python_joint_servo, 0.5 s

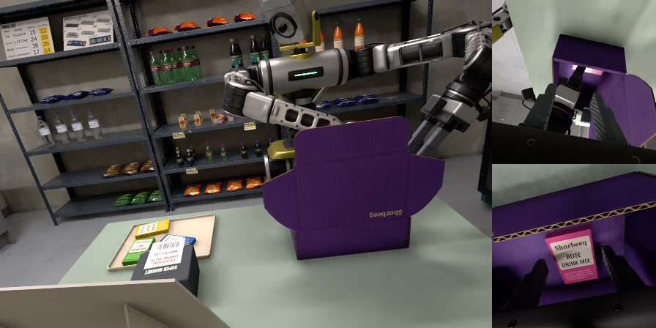R joints 89 4 -112 78 77 -65 81, 499 23 39, 26 -1 -97, 3 100 -1, 70. L joints 101 50 -106 87 131 -67 -68, 485 169 191, -6 -59 -81, 100 -8 -2, 44. Torso joints 457. Base. Camera 1125 -210 457, -93 -3 -35, 2 99 -15
right.servo_j([1.547, 0.070, -1.952, 1.354, 1.350, -1.143, 1.420])
right.gripper.move(0.070)
left.servo_j([1.765, 0.877, -1.858, 1.516, 2.295, -1.172, -1.195])
left.gripper.move(0.044)
torso.move(0.457)
base.move(0.000, 0.000, 0.000)

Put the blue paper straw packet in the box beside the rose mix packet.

right.servo_j([1.734, 0.345, -1.889, 1.631, 1.465, -1.197, 1.193])
left.servo_j([1.759, 0.877, -1.854, 1.516, 2.290, -1.171, -1.194])
torso.move(0.458)
